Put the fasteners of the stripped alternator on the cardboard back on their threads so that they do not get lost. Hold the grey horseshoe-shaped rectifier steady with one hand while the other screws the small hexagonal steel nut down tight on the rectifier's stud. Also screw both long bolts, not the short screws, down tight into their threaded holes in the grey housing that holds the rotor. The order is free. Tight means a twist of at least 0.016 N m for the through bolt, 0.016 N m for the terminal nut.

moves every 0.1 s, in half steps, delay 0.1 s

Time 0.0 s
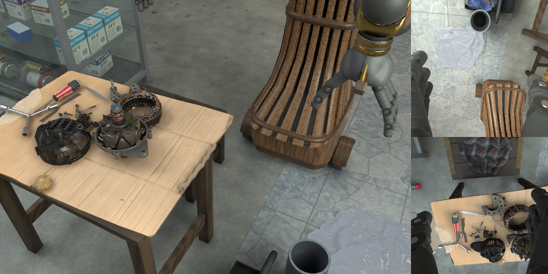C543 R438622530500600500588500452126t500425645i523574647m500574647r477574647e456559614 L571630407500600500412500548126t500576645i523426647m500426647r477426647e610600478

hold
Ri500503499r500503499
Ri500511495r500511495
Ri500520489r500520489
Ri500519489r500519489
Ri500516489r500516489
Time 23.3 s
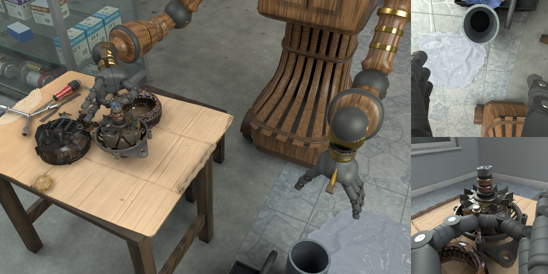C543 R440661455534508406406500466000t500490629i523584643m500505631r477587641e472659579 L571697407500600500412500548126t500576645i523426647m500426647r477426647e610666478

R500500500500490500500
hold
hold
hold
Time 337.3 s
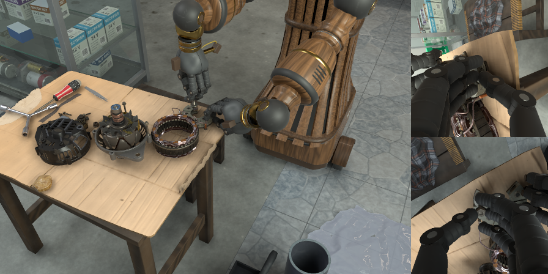C543 R487669479500600500556500417008t500489645i523504645m500515647r477504645e527624553 L503679463445554564534584458000t500507644i523495646m500493647r477492647e585602478

R501500498500598500500
R503500499500598500500
R503500499500598500500
R502500497500598500500
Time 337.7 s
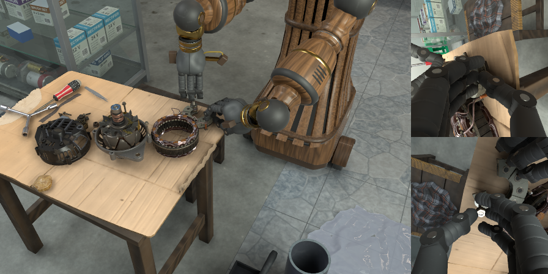C543 R487670479500600500484500401008t500489645i523504645m500515647r477504645e528624553 L503679463445554564534584458000t500507644i523497645m500493647r477493647e586602478

R502500497500600500500
R502498497498600499500
R502498497498598499500
R501500498500598500500
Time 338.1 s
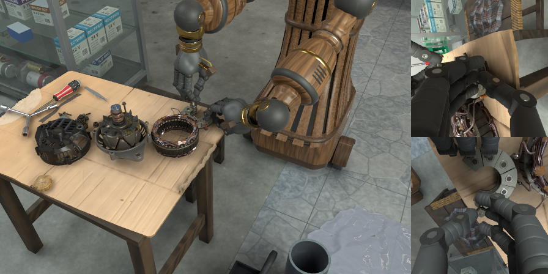C543 R487669478500600500420500440008t500489645i523504645m500515647r477504645e528624553 L503679463445554564534584458000t500507644i523497645m500493647r477493647e586602478

R501500498500598500500
R502500497500598500500
R499500497500598500500
R499500497500598500500
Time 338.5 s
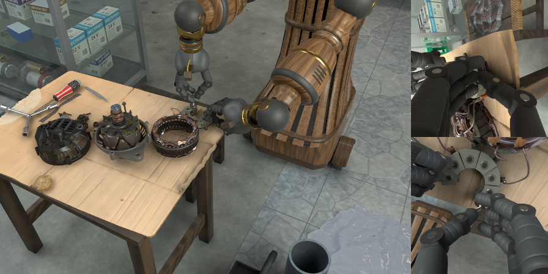C543 R487670478500600500401500511008t500489645i523504645m500515647r477504645e528624552 L503679463445554564534584458000t500507644i523497645m500493647r477493647e586602478

R499500497500598500500
R498500499500598500500
R498500499500598500500
R498500499500598500500
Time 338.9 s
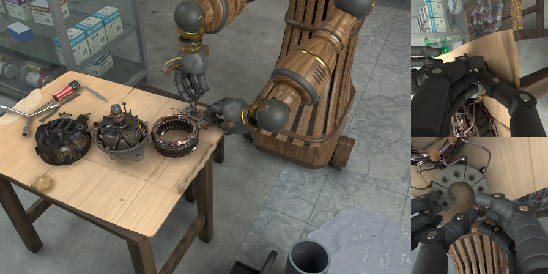C543 R487670477500600500436500576008t500489645i523504645m500515647r477504645e528624552 L503679463445554564534584458000t500507644i523497645m500493647r477493647e586602478

R497500501500598500500
R497500501500600500500
R497500501500596500500 Lt500499500i500499500m500503499r500503499
R499500502500564500500
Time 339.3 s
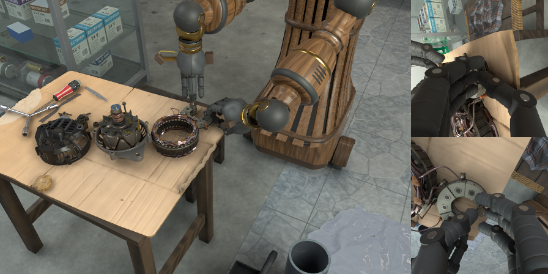C543 R487670477500600500506500600008t500489645i523504645m500515647r477504645e528624552 L503679463445554564534584458000t500507644i523497645m500493647r477493647e585602478

R499500502500524500500
hold
hold
Rt500504498m500495498
Rt500501500m500499500
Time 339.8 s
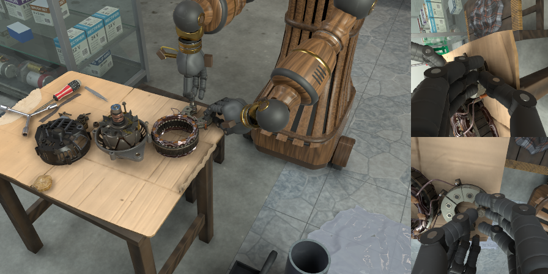C543 R487670477500600500525500597009t500488645i523504645m500515647r477504645e528624552 L503679463445554564534584458000t500507644i523496645m500493647r477492647e585602478

Rt500499500i500501500m500501500r500501500
Rt500497500i500503500m500503500r500503500
Rt500496500i500505500m500504500r500505500
Rt500494500i500509501m500506500r500510501
Rt500493500i500511501r500511501
Ri500509501m500500499r500509501
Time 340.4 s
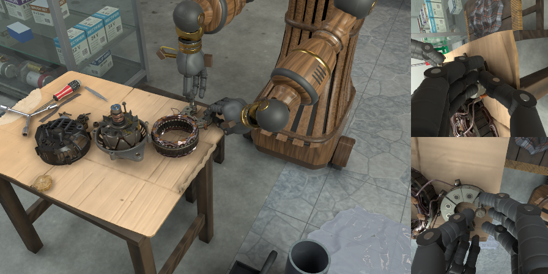C543 R487670477500600500525500597019t500484645i523511645m500520647r477511645e527624552 L503679463445554564534584458000t500507644i523496645m500493647r477492647e585602478

Ri500506501m500498500r500506501
Rm500498500
R500498500500486500500
R503498499500446500500
